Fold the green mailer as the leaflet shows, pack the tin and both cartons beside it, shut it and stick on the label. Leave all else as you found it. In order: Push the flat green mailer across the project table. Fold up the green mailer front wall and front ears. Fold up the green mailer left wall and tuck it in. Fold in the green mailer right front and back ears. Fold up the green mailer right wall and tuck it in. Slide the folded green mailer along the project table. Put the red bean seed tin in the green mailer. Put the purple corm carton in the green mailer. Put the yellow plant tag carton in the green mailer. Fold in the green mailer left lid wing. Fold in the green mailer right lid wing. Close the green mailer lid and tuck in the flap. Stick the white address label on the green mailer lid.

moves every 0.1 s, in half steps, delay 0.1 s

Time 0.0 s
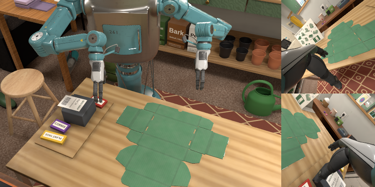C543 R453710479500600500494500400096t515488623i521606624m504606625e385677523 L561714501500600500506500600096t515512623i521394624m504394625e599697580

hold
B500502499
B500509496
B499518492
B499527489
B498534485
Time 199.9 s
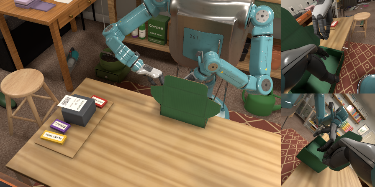C543 R512720498528595486586469459010t515535624i521559625m504559625e457696580 L546731497502595532590485541075t515498624i521408626m504408625e630718493

R460476530505524502500t500482500i500518500m500514500 L500498491475530506500
R475488517507532503500t500482500i500517500m500515500 L501500489475530506500
R481494513507536503500t500483500i500516500m500517501 L501500487475530506500
R484496510507538503500m500514500 L501498489477532507500
R484496510506540505500 L501498489478530505500
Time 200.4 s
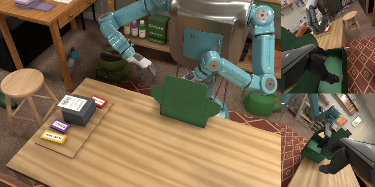C543 R503715504522596485573474437062t515508625i521586626m504583626e452688592 L546730494502600509599497517075t515498624i521408626m504408625e633714490

R484498510506540505500 L502500490476530504500
R484498510507538503500 L502500490475530506500
R485496509507538503500 L501498489477530507500
R485496509506538505500 L501500489477530507500
R484496510506538505500 L503500488475530506500
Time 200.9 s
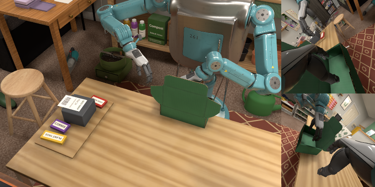C543 R499714507512598485547481414070t515505625i521589626m504589625e451682599 L546730490496599487599503489075t515498624i521408626m504408625e637712488

R484496510507540503500 L503500488475530506500
R485496509507540503500 L503500488475530506500
R485498509509538504500 L502500490477530507500
R485496509508538506500 L503500488478530505500
R485496509506536505500 L504506486478528505500
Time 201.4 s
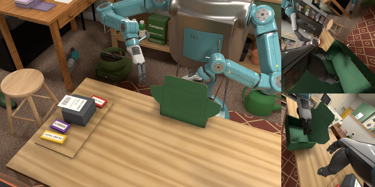C543 R494713510502599490512489401070t515505625i521589626m504589625e451682599 L546729486483593466591502459075t515498624i521408626m504408625e642709486

R489498504504524502500 L505536480483520503500
L502566472490512502500
R500500500 L496584456
L487582448
L484552453
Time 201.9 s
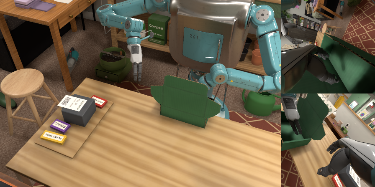C543 R492713511500600491501491400070t515505625i521589626m504589625e451683598 L546745477477589461586500449075t515498624i521408626m504408625e646711488

L484518462
L479500451
L470500436
L467500428
L468498430
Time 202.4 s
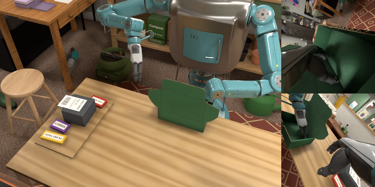C543 R492713511500600491501491400070t515505625i521589626m504589625e451682598 L540748464477589461586500449075t516498624i521408626m504408625e638708485

L468498430
L470500431t499500500
L471500434
L471498438
L474498442
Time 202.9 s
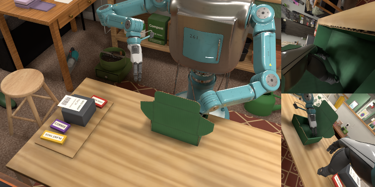C543 R492713511500600491501491400070t515505625i521589626m504589625e451683598 L532748446477589461586500449075t515498624i521408626m504408625e624703481

L475500444
L476500447
L478500452
L482500457
L483500461
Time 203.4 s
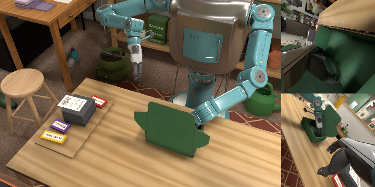C543 R492713511500600491501491400070t515505625i521589626m504589625e451683598 L526747432477589461586500449075t515498624i521408626m504408625e609695481

L485500467
L487498474
L499488493500500500500
L508476512e550518483
L515472525
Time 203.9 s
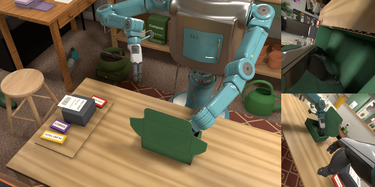C543 R492713511500600491501491400070t515505625i521589626m504589625e451683598 L523745427477589461586500449075t515498624i521408626m504408625e603690480

L514470528
L513462530
L514436533
L522420534502498501500
L540436527512490503500
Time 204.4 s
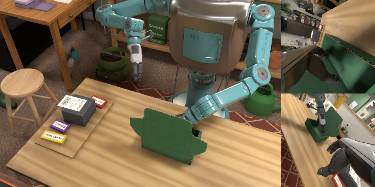C543 R492713511500600491501491400070t515505625i521589626m504589625e451683598 L527733435477589461586500450075t515498624i521408626m504408625e619692476

L558464518523482504500
L568482509528476506500
L571488508528474506500e574508501
L571490508529474504500e573504503
L571488508531474505500
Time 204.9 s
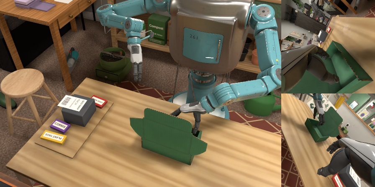C543 R492713511500600491501491400070t515505625i521589626m504589625e451683598 L545725440479595477595513471075t515498624i521408626m504408625e638694476

L571490508531474505500
L572490506528474506500
L572490506528474506500
L574490507529474504500
L573490509529474504500
